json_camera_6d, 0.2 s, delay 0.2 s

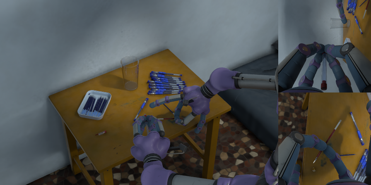R 150 106 1897, -60 58 55, 2 -67 74, 0, tips 0 -8 163, 120 0 175, 0 9 163, -118 0 176. L 26 104 1659, -9 -64 76, 74 47 48, 4, tips 0 11 178, 11 0 179, 0 -12 178, -12 0 178. Camera 1420, -3 -73 -68
{"right": {"position": [0.150, 0.106, 1.897], "rotation": [-0.797, -0.456, -0.396, 0.018, -0.674, 0.738], "gripper": 0.000, "thumb": [0.000, -0.008, 0.163], "index": [0.120, 0.000, 0.175], "middle": [0.000, 0.009, 0.163], "ring": [-0.118, 0.000, 0.176]}, "left": {"position": [0.026, 0.104, 1.659], "rotation": [0.670, -0.607, -0.427, 0.736, 0.473, 0.484], "gripper": 0.004, "thumb": [0.000, 0.011, 0.178], "index": [0.011, 0.000, 0.179], "middle": [0.000, -0.012, 0.178], "ring": [-0.012, 0.000, 0.178]}}

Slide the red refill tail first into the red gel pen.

{"right": {"position": [0.149, 0.104, 1.895], "rotation": [-0.796, -0.456, -0.398, 0.017, -0.675, 0.738], "gripper": 0.000, "thumb": [0.000, -0.004, 0.160], "index": [0.119, 0.000, 0.176], "middle": [0.000, 0.003, 0.159], "ring": [-0.118, 0.000, 0.176]}, "left": {"position": [0.026, 0.104, 1.659], "rotation": [0.670, -0.608, -0.426, 0.736, 0.473, 0.484], "gripper": 0.000, "thumb": [-0.003, -0.010, 0.164], "index": [-0.019, 0.000, 0.157], "middle": [0.001, 0.015, 0.159], "ring": [0.018, 0.001, 0.157]}}
